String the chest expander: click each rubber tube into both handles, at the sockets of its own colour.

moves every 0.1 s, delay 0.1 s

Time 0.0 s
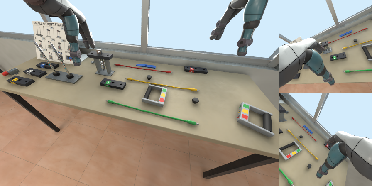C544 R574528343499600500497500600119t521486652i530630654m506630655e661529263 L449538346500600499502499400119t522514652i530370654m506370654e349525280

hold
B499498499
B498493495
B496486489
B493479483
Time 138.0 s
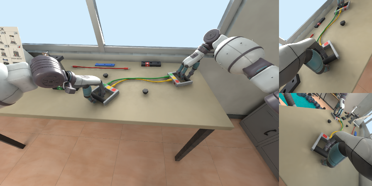C544 R580603397499600500404499471034t521530653i530586655m506584655e627560303 L442603348500600500446500416031t521467653i530416654m506416655e336539257

Rt500505500i500493500 Lt500496500i500504500m500499500
R502508501t500505500i500492499 Lt500496500i500504500
Rt500505500i500491499 Lt500499500i500501500m499500500
Rt500505500i500491499 Lt501489497i500507498m500504499
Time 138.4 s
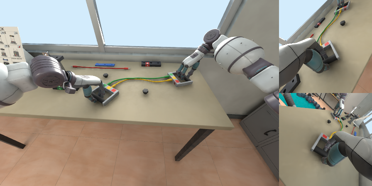C544 R580603397499600500404499471027t521536653i530583656m506585655e627560303 L442603348500600500446500416024t521463654i530420655m506417655e336539257

Rt500501500i500496499m500499500 Lt502479493i500513496m500508498
Rt501511497i499490497m500496499 Lt503471490i500518494m501510497
Rt502521492i499483494m500492497 Lt503473490
Rt503529489i499478492m500490496 L501501501t503472490i499519494m500510497
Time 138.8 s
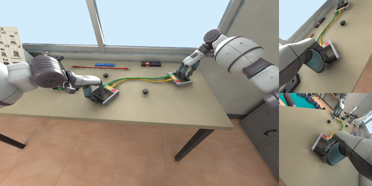C544 R580603397499600500404499472024t521538654i530581655m506584655e627560303 L442603348500600500446500416020t522461653i530421654m506419654e336539257

Rt503527490m500493497
Rm500492498 L499501503500503500500
R503507503501501499500 L495501507500507500500
R503506504 L491501511500511500500
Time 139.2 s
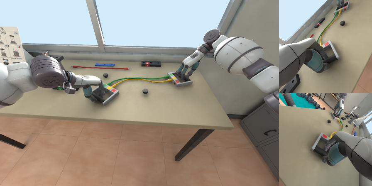C544 R580603397499600500404499472020t521541653i530580655m506581653e627560303 L442603348500600501444500417019t522461653i530421655m505420654e336539257

R504506504 L489501513500513500500
R503505505500501499500 L489501514499513500500
R503505505500502499500 L490501513499514500500
R502504505 L490501513500514500500
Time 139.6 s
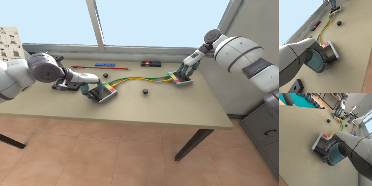C544 R580603398499600500404499472020t521540653i530580655m506581654e627560303 L438603352500600501433501426019t522461653i530421655m505420654e336539257

R502504505501501499500 L489501513500514500500
R502503505501502499500 L489501513500514501500
R502503505 L489501513500514501500e503499508
R503502505 L490501512500514500500e505499511
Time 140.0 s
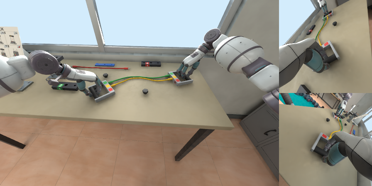C544 R581603400499600500403499475020t520540653i530580655m506581654e626560304 L433603358500600500418500443019t522461653i530421655m505420654e337540260

R502502504500501499500 L489501512500514500500
R501501504500502499500 L489501513500514501500
R501501504 L489501513500513501500
R501500504 L491501512499513501500
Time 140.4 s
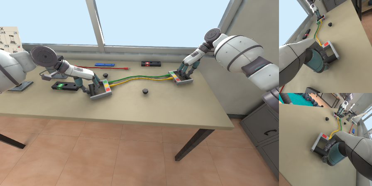C544 R582603401500600500403500476020t520540653i530580655m506581654e625559304 L429602362500600501408501461019t522461653i530421655m505421654e339540263

R501500503500501500500 L491501510499512501500
R501500502 L493501508500509500500
R501500501
hold
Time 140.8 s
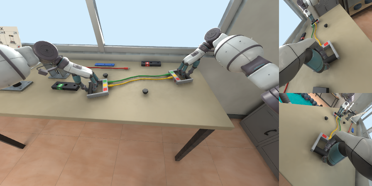C544 R582603402500600500403500477020t520540653i530580655m506581654e625559305 L425602366501600500403501477019t522461653i530421655m505421654e341542268

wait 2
Rt502514496i500489497m500496499 Lt500486496i500510497m501504498
Rt499500500i500499500m500499500 Lt500499500i500501500m500501500
Rt500499500i500501500m500501500 Lt500501500i500499500m500499500
hold
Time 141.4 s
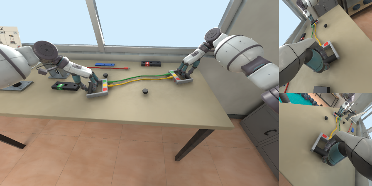C544 R582603402500600500403500478021t520540653i530580655m506581654e625559305 L425602367501600500402501478020t522461653i530421655m506420654e341542268

Rt500501500i500501500m500502500 Lt500500499i500499500m500499500
Rt500500499i500502500 Lt500500499i500499500m500498500
Rt500496499i500506500m500505500 Lt500505500i500495500m500495500
Rt501489499i500510499m500508500 Lt500507500i500494500m500494500
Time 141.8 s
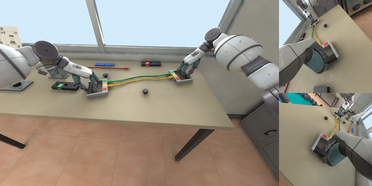C544 R582602402500600500403500478025t520537653i530582655m506583654e625559305 L425603367500600500402500478025t522464653i530419655m505418655e341542268

Rt501484500i500514499m500511500 Lt499507500m500497500
R500500500t501489501i500510500 Lt499503500i500499500
Ri500503501
Rm500500501 Lt500499500
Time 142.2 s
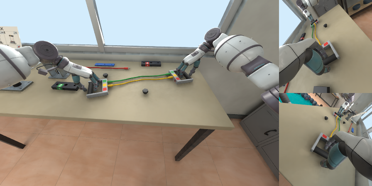C544 R582602402500600500403500478052t521523653i530596654m506594654e625559305 L425603367500600500402500478036t522470653i530414655m505414655e341542268

Rm500499500 L500499500i500501500
R500499500i500498500
R500496500 L500496500
R500490500 L500490500
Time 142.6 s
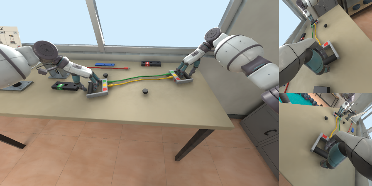C544 R582602402500600500403500478051t521522653i530593655m506593654e625559305 L425602367500600500402500478034t522469653i530415655m505414655e341542268

R500481499 L500481501
R501472497 L501472502e501488503
R502471491500501502500 L505469508500498500500
R505478482499500506500 L511470517500495500500
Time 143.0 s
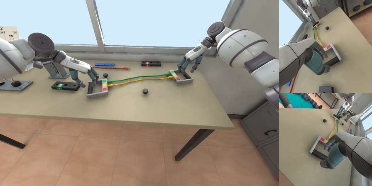C544 R583593401500600500403500478050t521522653i530593655m506593654e625556305 L425593367500600500403501478034t522469653i530415655m505414655e342539269

R507492477498500508500e520504483 L517478524499491500500
R507503480498500509500 L519488529500486501500
R505507486498500507500 L519498530500483500500
R502505493 L518501530501482500500
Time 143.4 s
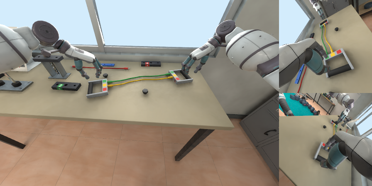C544 R584591393490599499403489478050t521522653i530593655m506594654e632557298 L432586378500600500407500463034t522469653i530415655m505414655e345536276

L518502529501482500500e511493516
L518502529501482500500e513492518
L518502529501482500500e513493517
L519502529501482500500e516494520
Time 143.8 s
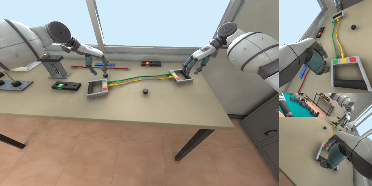C544 R585591392488599498403488478050t521522653i530593655m506594654e634559297 L440586390500600499420499440034t522469653i530415655m505414655e351534284

R500500500 L519503529501482500500e517494520
L519502529501482500500e518494520
L518502529501482500500e519494520
L519503529501482500500e521493521
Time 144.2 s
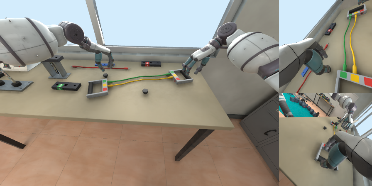C544 R585591392488599498403488478050t521522653i530593655m506594654e634559297 L448587402500600499438499422034t522469653i530415655m505414655e359531292

L519503530501482500500
L519502530501482500500
L518502529501482500500
L518502529501482500500
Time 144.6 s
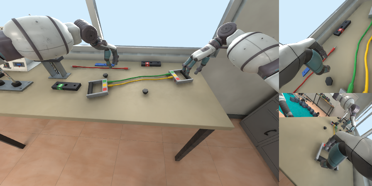C544 R585591392488599498403488478050t521522653i530593655m506594654e634559297 L454588413500600499457499410034t522469653i530415655m505414655e369529302

L518502529501482501500e531496523
L518503528501482501500e532495522
L516503525501484501500e530496519
L513502521501487500500e526496515
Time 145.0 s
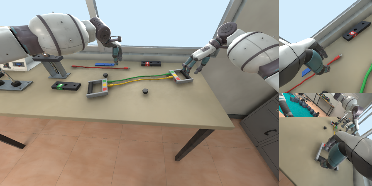C544 R585591392488599498403488478050t521522653i530593655m506594654e634559297 L462588424500600499482499402034t522469653i530415655m505414655e381527311

L509501514501492500500e518498510
hold
hold
hold
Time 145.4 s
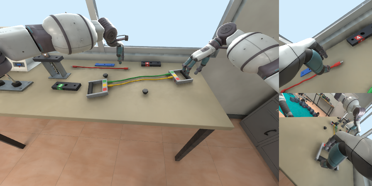C544 R585591392488599498403488478050t521522653i530593655m506594654e634559297 L466590431500600500495500400034t522469653i530415655m505414655e389527316

hold
hold
hold
L500500500500499500500
L499500499
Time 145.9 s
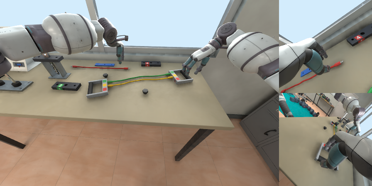C544 R585591392488599498403488478050t521522653i530593655m506594654e634559297 L466590431500600500495500400034t522469653i530415655m505414655e389527316

hold
L500500500
hold
Rt500499500i500502500m500501500 L501501500t500499500i500503500m500502500
Rt500495500i500505500m500505500 L507506498500501500500t500500501i500501500m501500500
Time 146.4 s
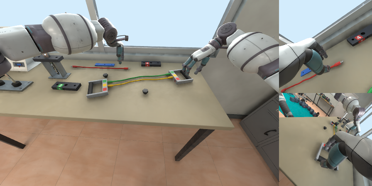C544 R585591392488599498403488478050t521522653i530593655m506594654e634559297 L466589430500600500495500400034t522469653i530415655m505414655e389527316

Rt500492500i500509500m500508500 L514511495500502500500t500493499i500505499m501502499
Rt500489500i500511500m500511500 L519517494500502500500t500499500i500502500m500502500
Rt500488500i500511500m500511500 L519520495500502500500t500499500i500501500m499500500
Rt500490500i500509500m500509500 L515521496500502500500t501491498i500506498m500503499
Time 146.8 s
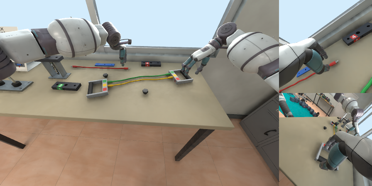C544 R585591392488599498403488478069t521514653i530603655m505603654e634559297 L472595428500600500493500400028t522466653i530419654m506416654e391529317

L510520497t500500501i501500500m500501500e505507503
L505519498500501500500t500495499i500504499m500502500
L502515499t499504501i500496501
L500509500
